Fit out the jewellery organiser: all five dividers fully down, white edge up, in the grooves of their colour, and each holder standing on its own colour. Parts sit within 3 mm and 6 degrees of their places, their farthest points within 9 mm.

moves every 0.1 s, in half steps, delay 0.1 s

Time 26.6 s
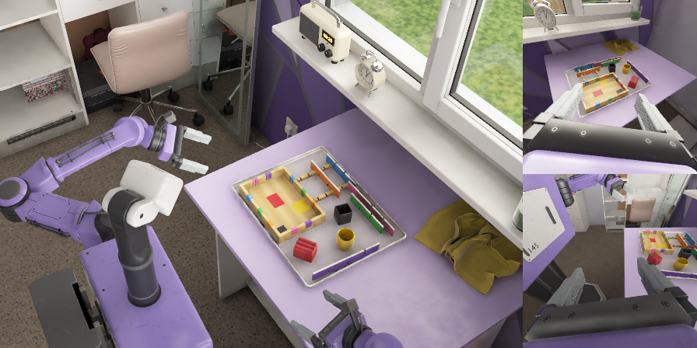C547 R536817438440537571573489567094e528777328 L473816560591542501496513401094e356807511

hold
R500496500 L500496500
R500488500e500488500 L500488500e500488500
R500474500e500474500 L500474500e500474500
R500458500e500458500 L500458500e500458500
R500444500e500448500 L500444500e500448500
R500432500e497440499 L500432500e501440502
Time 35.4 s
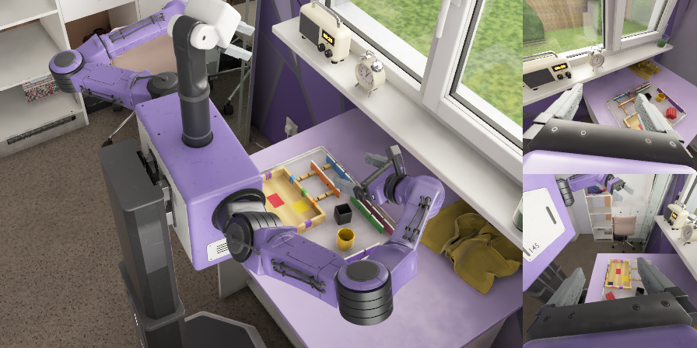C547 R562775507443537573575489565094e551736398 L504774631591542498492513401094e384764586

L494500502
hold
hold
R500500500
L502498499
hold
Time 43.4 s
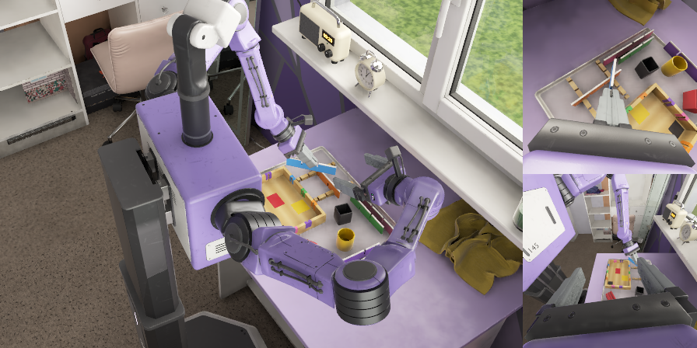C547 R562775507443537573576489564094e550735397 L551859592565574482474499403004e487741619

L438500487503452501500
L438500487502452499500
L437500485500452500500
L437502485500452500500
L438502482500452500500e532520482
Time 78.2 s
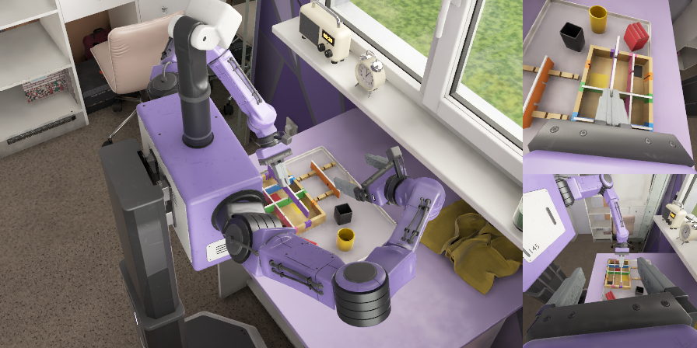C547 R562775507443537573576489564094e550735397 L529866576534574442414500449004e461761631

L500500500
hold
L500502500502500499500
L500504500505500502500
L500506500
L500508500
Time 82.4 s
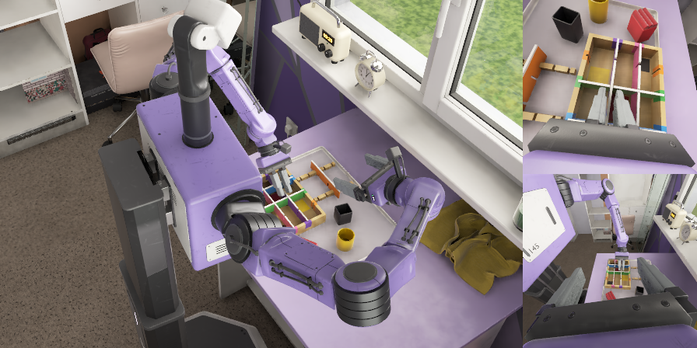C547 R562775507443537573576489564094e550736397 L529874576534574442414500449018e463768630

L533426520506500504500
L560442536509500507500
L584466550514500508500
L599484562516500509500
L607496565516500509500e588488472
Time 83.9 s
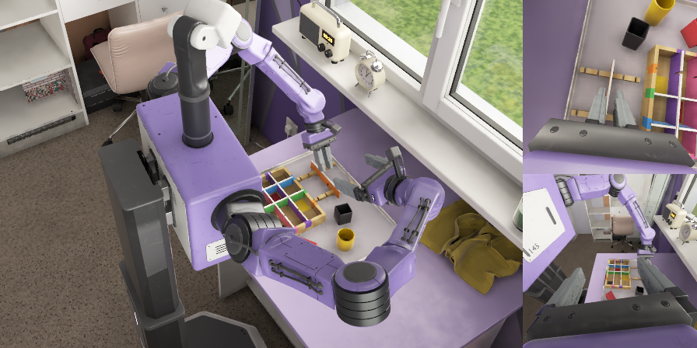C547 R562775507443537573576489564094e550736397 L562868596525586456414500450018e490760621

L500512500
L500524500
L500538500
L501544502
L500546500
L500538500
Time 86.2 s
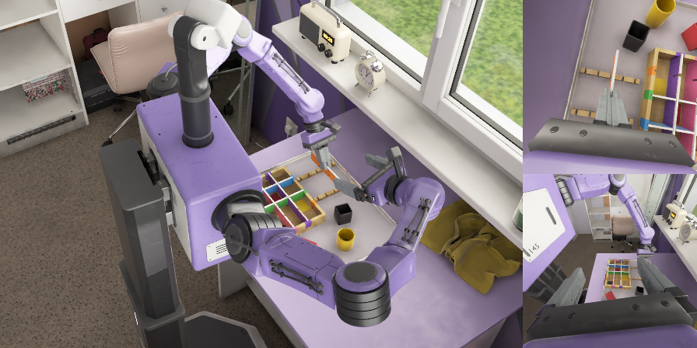C547 R562775507443537573576489564094e550736397 L562865595528587458416501446004e489756621

L476476458501454502500
L473490457500452500500
L474496458498452501500
L472500459498452501500
L470500460500454500500
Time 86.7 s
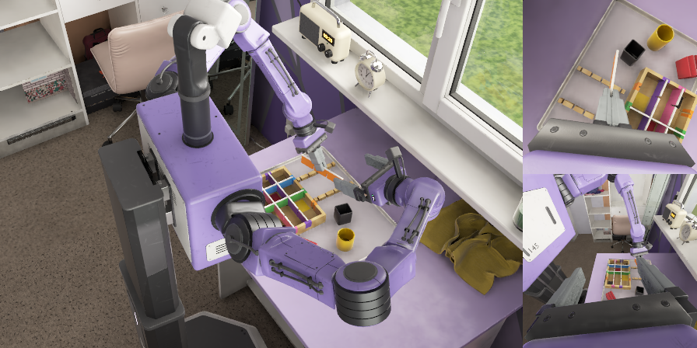C547 R562775507443537573576489564094e550735397 L557859586539586468437500423004e489743618

L470500460500454500500
L470500460500452500500
L470500460501452502500
L471500462501452502500
L471500462503452501500
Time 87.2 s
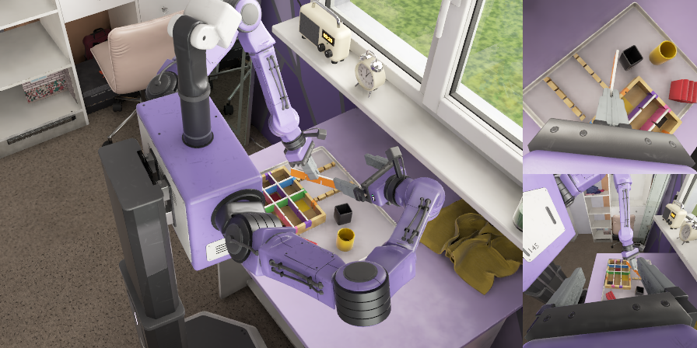C547 R562775507443537573576489564094e550735397 L551859578547586482466499406004e496736610

L468500460500452500500e542492451
L468500460500452500500
L468500460500452500500
L468500460500452500500
L467500461502452499500
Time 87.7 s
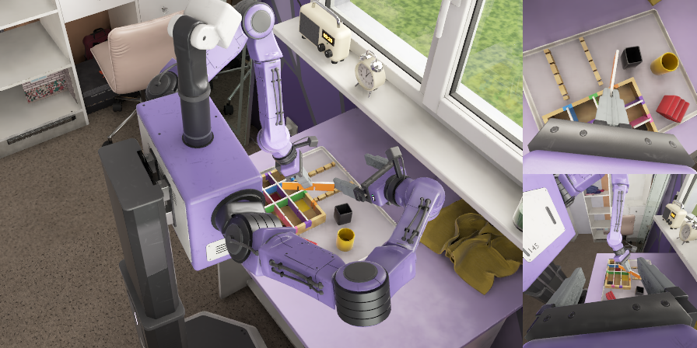C547 R562775507443537573576489564094e550735397 L545859570550587499499500400004e505734600

L467500461500452500500
L467502461500454500500
L466506459500454500500e535524457
L468514460500456500500e537532455
L470524464500460500500
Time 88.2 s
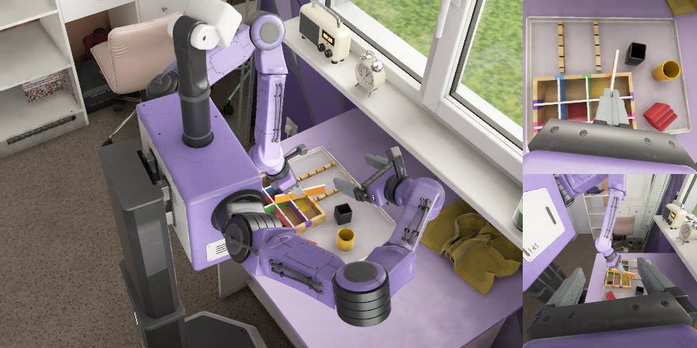C547 R562775507443537573576489564094e550735397 L539859562548587516532500405004e512737593

L478532474500470500500
L488538485500482500500
L495534493
hold
hold
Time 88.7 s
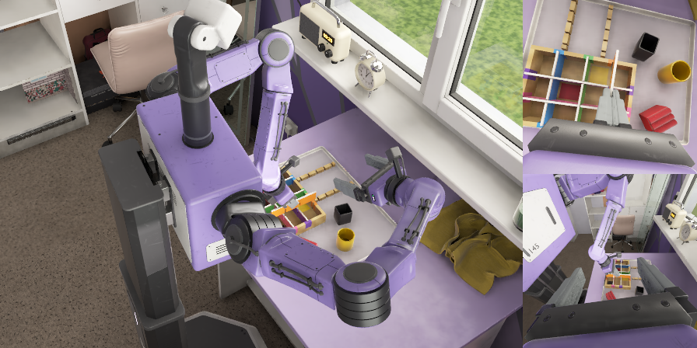C547 R562775507443537573576489564094e550736397 L535865557543586525550500413004e517746586

hold
hold
L498502501503498497500
L498506501505498492500
L498510501
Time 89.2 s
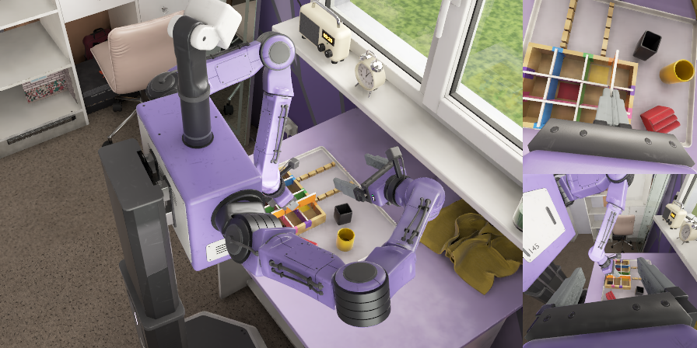C547 R562775507443537573576489564094e550736397 L534867557544586526551500414004e518747586

L500510500
L501512502
L500512500
L497512499
L495510498
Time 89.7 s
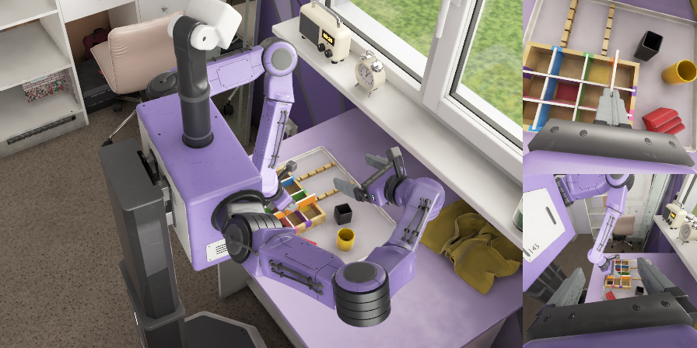C547 R562775507443537573576489564094e550736397 L534869557546584527551500414004e519750584

L496510500
L498510501499500503500
L500510500496500506500
L500510500495500508500
L500508500
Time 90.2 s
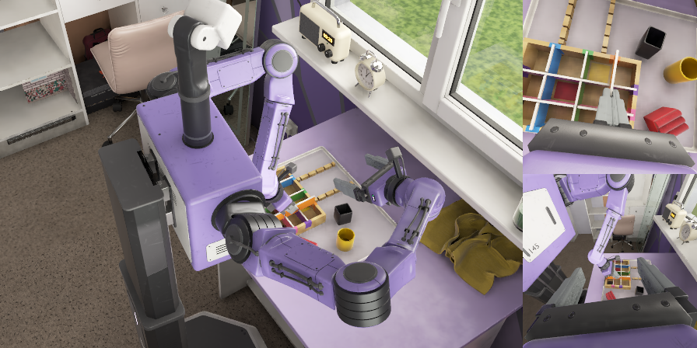C547 R562775506443537573576489564094e550736397 L534871557545585527551500414004e519752584

hold
hold
hold
hold
L500510500
L500518500e505512492
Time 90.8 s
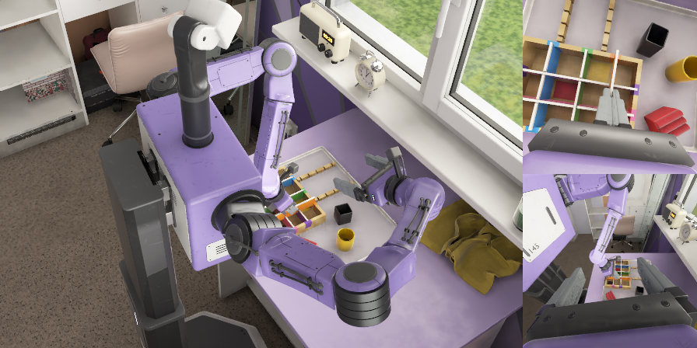C547 R562775507443537573576489564094e550736397 L534871557543586525551500414004e519752586

L500526500
L500530500
L500528500
L500524500
L498516501
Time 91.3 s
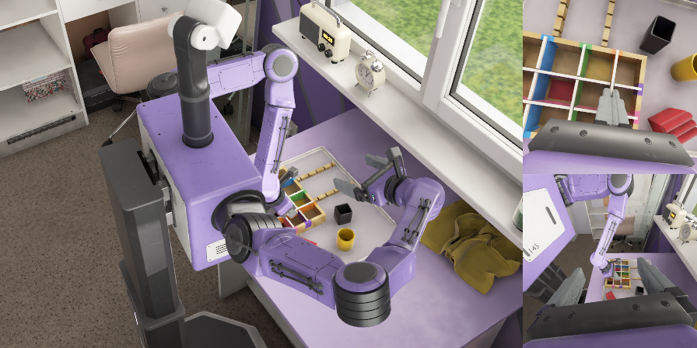C547 R562775507443537573576489564094e550736397 L534876557543587525551500414004e520755584

hold
L498504501
L498502501
L498500501
hold
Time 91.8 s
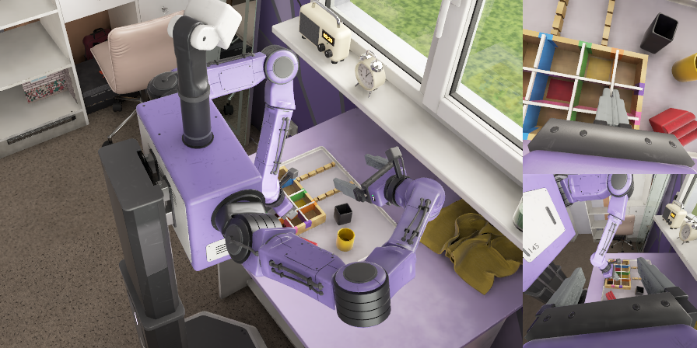C547 R562775506443537573576489564094e550736397 L534877557543586525551500414004e520757584

hold
L500500500500500500514
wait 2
L500500500
L500498500
L500488500
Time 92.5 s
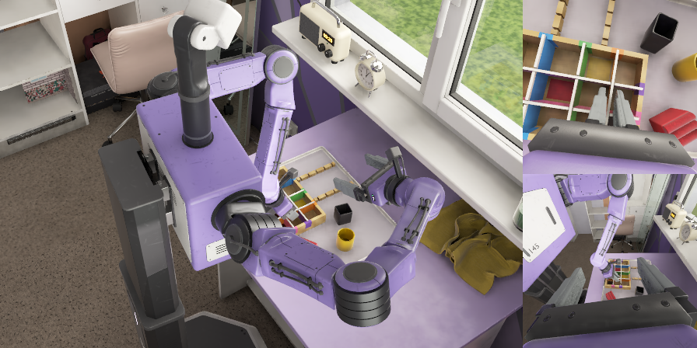C547 R562775507443537573576489564094e550736397 L534877557543586525551500414018e520757584

L500472500
L503446501
L513424501502502499539e485428506
L541422502502506495500e482426504
L573436503505512492500e487438494
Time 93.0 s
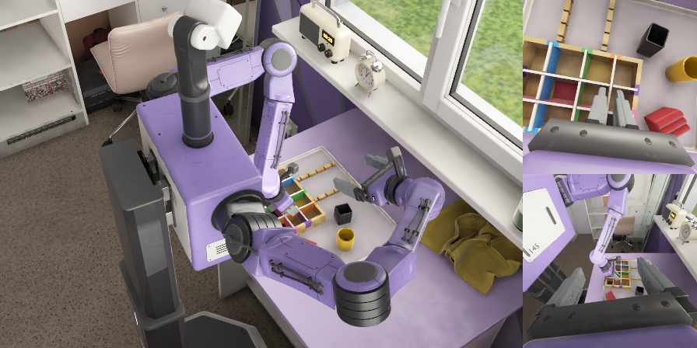C547 R562775507443537573576489564094e550736397 L535870557544586525551500414018e519750586

L603458503506516487500
L621476505508518486500
L630490506507520485500
L630496506507520485500
L621506505506518483500e512526487
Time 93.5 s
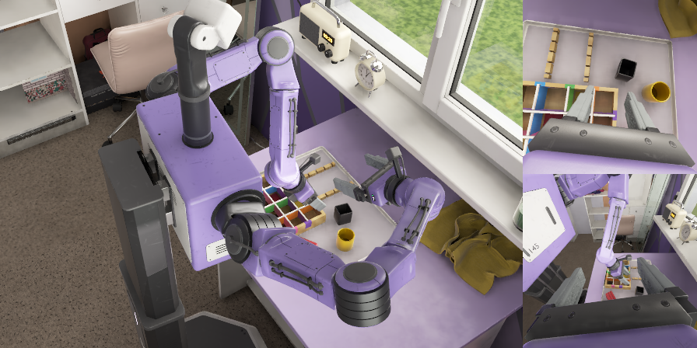C547 R562775507443537573576489564094e550736397 L554861558552582524541500409057e517743585

L608516503505516485500e515532482
L577524501504512488500e513538489
L547530500e511540494
L522524501e507526495
hold
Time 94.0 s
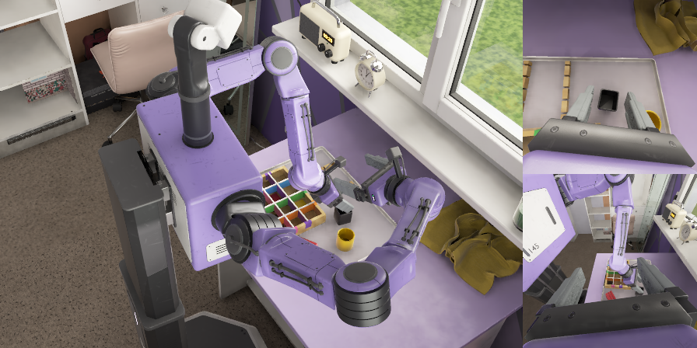C547 R562775506443537573576489564094e550735397 L574864558562576521532500405057e520749582

hold
hold
hold
L498512501
L498524501
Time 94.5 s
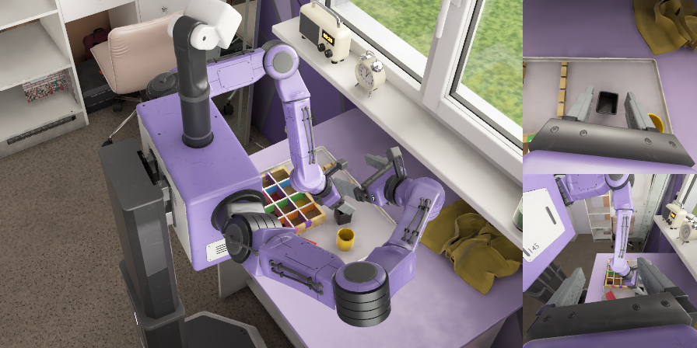C547 R562775507443537573576489564094e550736397 L575866559562575521532500405057e520751582

L498536501
L500536500
L500526500
L500514500
hold
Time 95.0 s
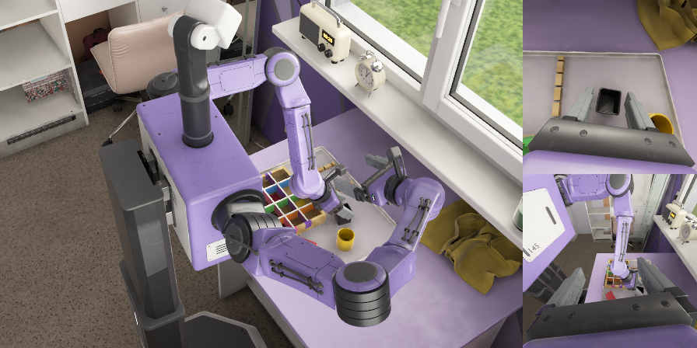C547 R562775507443537573576489564094e550736397 L575872559562575521532500405057e521756581

hold
hold
L500500500500500500460
L500500500500500500460
L500500500500500500460
L498500501500500500490
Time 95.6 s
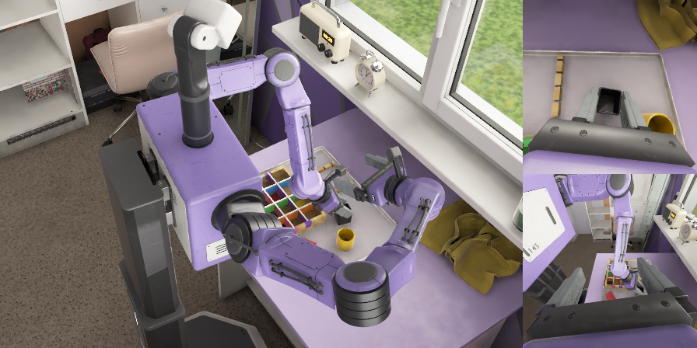C547 R562775507443537573576489564094e550736397 L575872559562575521532500405040e521757581

L498500501500500500490
L498500501500500500490
L500500500
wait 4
L500486500
L500468500
L498436501500502500500
L495412498500506500500e482416509
L480410492500516500500
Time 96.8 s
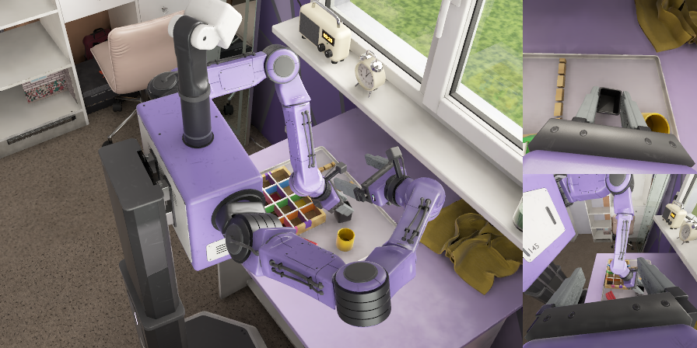C547 R562775507443537573576489564094e550736397 L575868559562575521531500405040e520753582

L465422487500530500500
L453448483500540500500
L448470481500546500500
L443488478500548500500
L442496476500550500500
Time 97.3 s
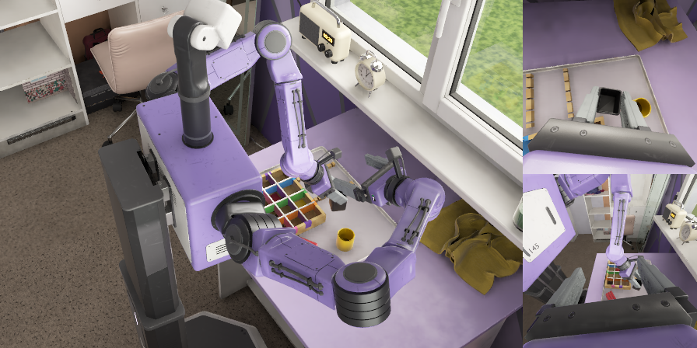C547 R562775506443537573576489564094e550736397 L568854556565575508512500401040e515738587

L440498477500550500500
L440498477500550500500e472496545
L439500478498550501500e471498543
L439500480498550501500e468500546
L439500480498550501500
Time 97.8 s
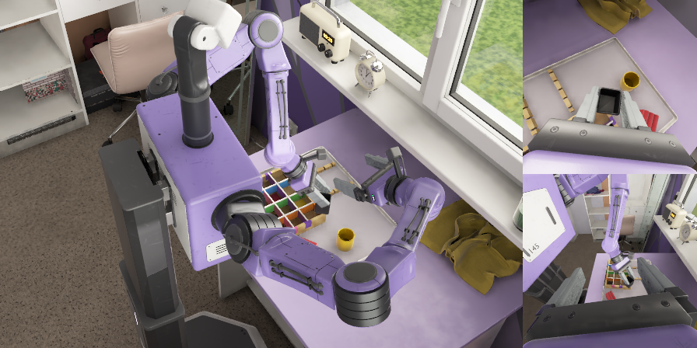C547 R562775507443537573576489564094e550736397 L556853552564575485477501403040e509737596

L439500480500550500500
L437500478500550500500
L437502478500548500500
L437500478500548500500
L436502481500550500500
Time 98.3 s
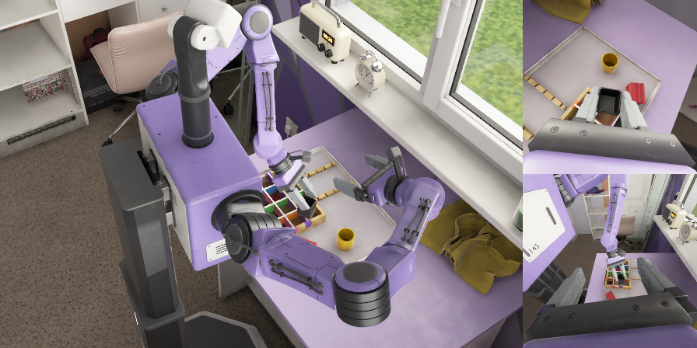C547 R562775507443537573576489564094e550736397 L544853547555575464445500416040e502738606

L436504483500550500500
L436508483500550500500
L443518483500544500500
L450528486500538500500
L467536491500526500500e494542517
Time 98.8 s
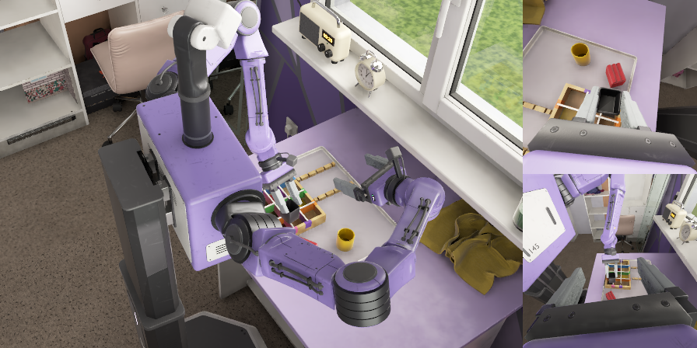C547 R562775507443537573576489564094e550736397 L531855543540575448420501440040e494742614

L481538494
L493528498
hold
hold
hold
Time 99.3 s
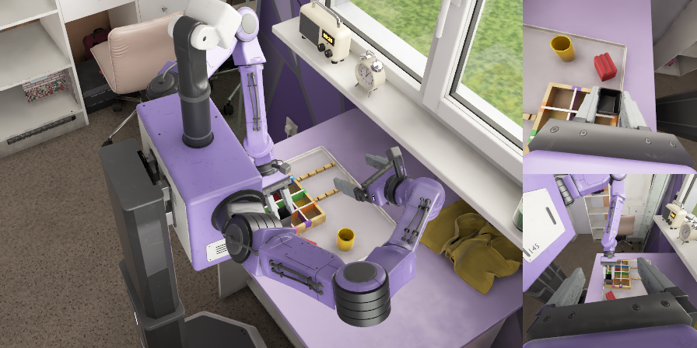C547 R562775507443537573576489564094e550736397 L527861542534575444414501449040e494749617

hold
L500504500
L498506501
L499508503
L500508506
L501510508
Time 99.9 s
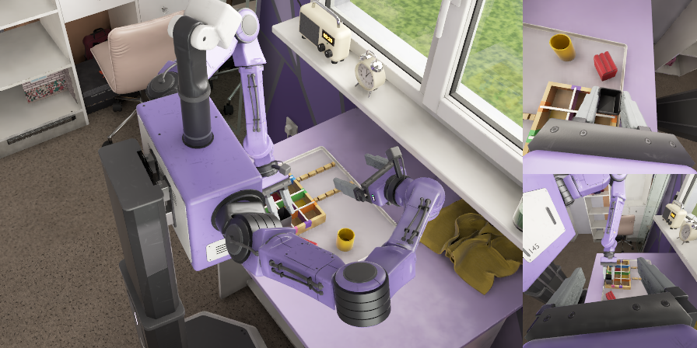C547 R562775507443537573576489564094e550736397 L527862542534575444414501449040e494750617

L501510508
L501510504
L500510500
L500508500501500502500
hold
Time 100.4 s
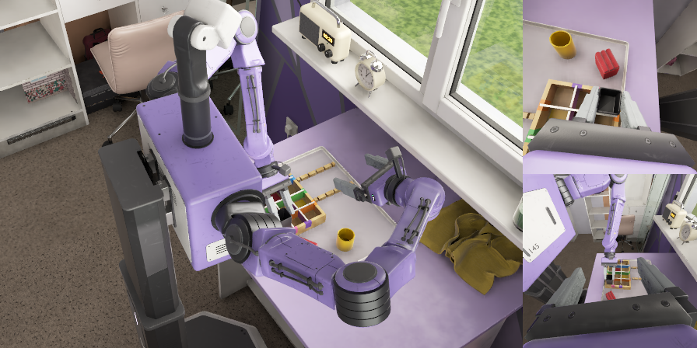C547 R562775507443537573576489564094e550736397 L527864543534575443414501449040e493752618

hold
hold
L499508498
L499516498
L499526498
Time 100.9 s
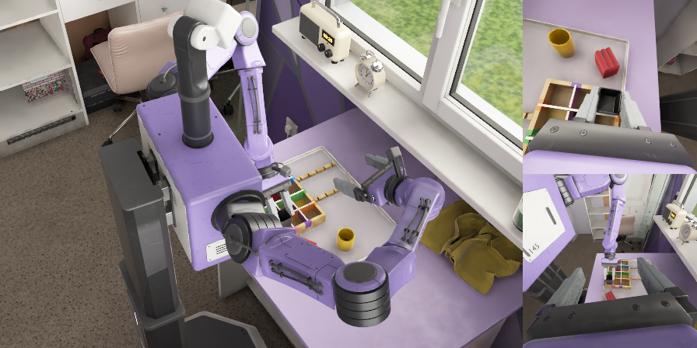C547 R562775507443537573576489564094e550736397 L527865543533576444414500449040e494753618

L499532498
L500530500
L500526500
hold
hold
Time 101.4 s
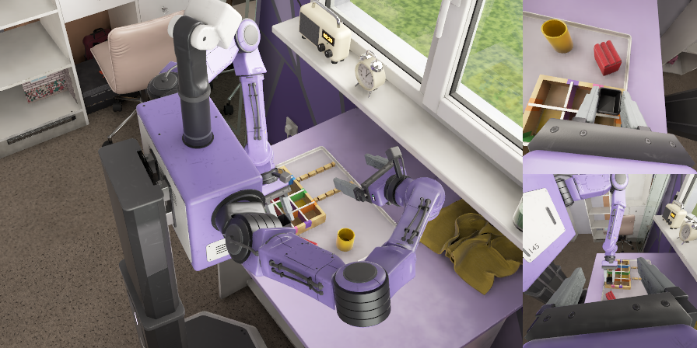C547 R562775507443537573576489564094e550736397 L527871543533576444414500449040e495758617

hold
hold
L498502501500500500510
hold
hold
hold
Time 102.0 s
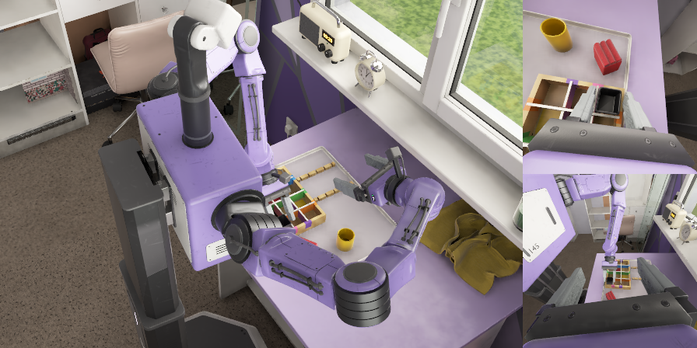C547 R562775507443537573576489564094e550736397 L527871543533575443414500449050e495759618

L500492500
L500480500
L508458497500496500516
L519438495500490500500
L539432490500478500500
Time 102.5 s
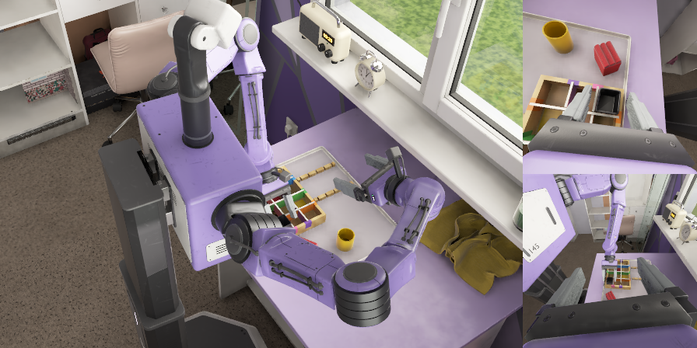C547 R562775507443537573576489564094e550736397 L527868543534575444414500449066e494757618

L557446486500468500500
L570466483500458500500e558454436
L577484484500454500500e562472430
L579492484499452498500e562482426
L579498484499452498500
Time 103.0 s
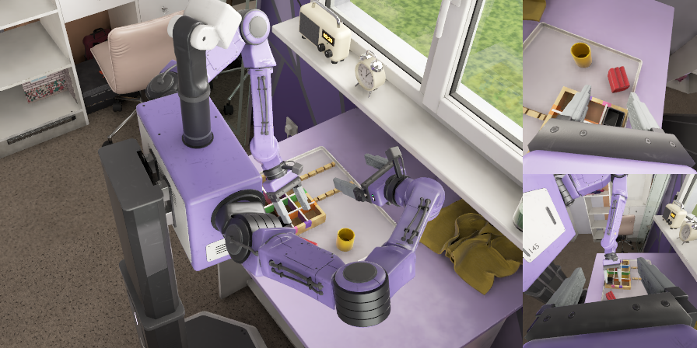C547 R562775507443537573576489564094e550736397 L538859540545575452427500431066e502745608

L579498484499452498500
L579500484499452498500
L577500484499452498500
L577500484499452498500
L577500484500452500500e538500422
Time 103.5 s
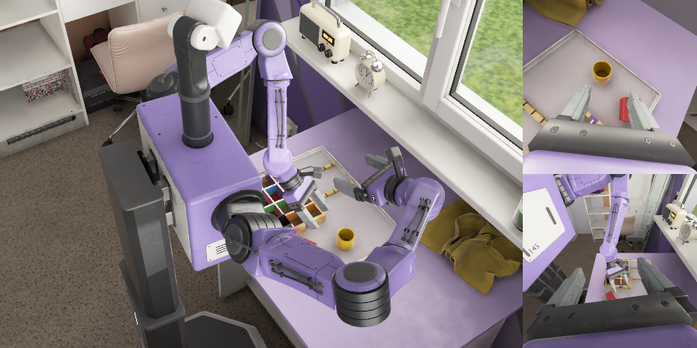C547 R562775507443537573576489564094e550736397 L554859537559575469454500411066e513744594

L575502485500452500500e535502421
L574508486500454500500
L569520485501456497500
L555532488501464497500
L536540493500476500500
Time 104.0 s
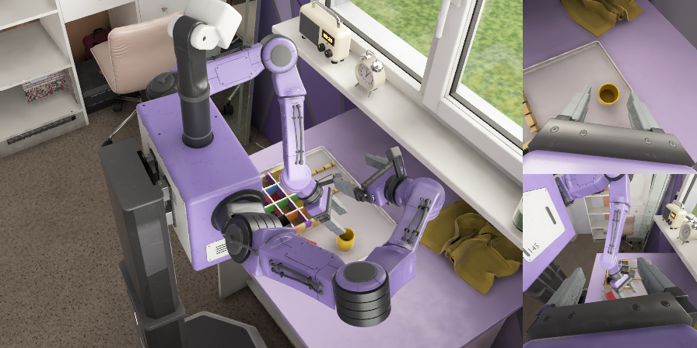C547 R562775506443537573576489564094e550735397 L570860534566575490486500401066e520746579

L518534496500488500500
L506522500
hold
hold
hold
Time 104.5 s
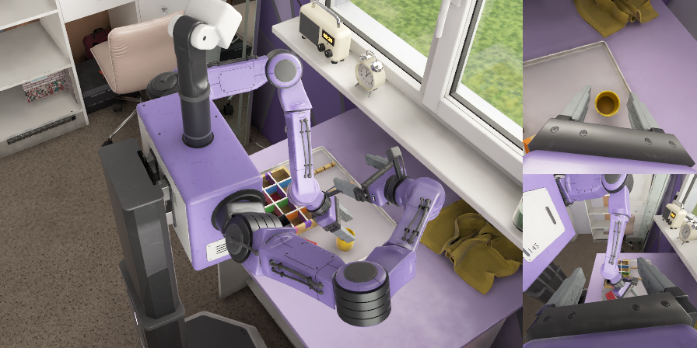C547 R562775507443537573576489564094e550735397 L575866533567574498496500400066e522752574

hold
L500512500
L500524500
L500536500
L500536500e505530490
L498526501
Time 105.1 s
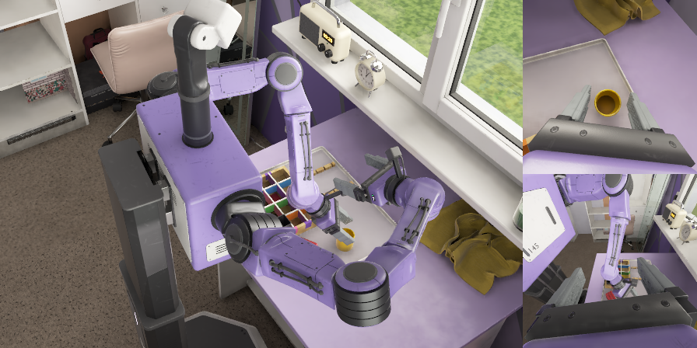C547 R562775507443537573576489564094e550735397 L575869533567574497496500400066e523755574

L498514501
hold
hold
L500500500
L500500500500500500460
L500500500500500500460
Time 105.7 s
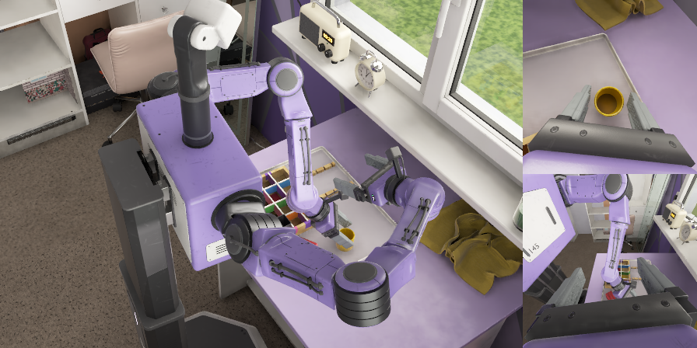C547 R562775507443537573576489564094e550736397 L574872533567574497496500400066e523758573

L500500500500500500460
L500500500500500500490
L500492500500500500490
L500480500500500500490
L500458500
L500432500
